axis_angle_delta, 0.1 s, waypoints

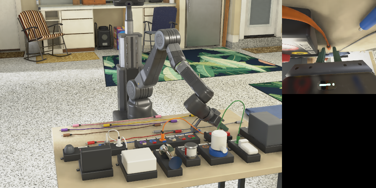R 586 264 21, -17 75 -64, -98 -22 0, 24. Base. Camera 2094 -545 710, -92 25 -30, 27 96 -1

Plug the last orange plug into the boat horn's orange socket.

position: -0.1 0.0 -0.4; rotation: -0.63 -0.69 0.36 0.5
base: 0.0 0.0 0.0
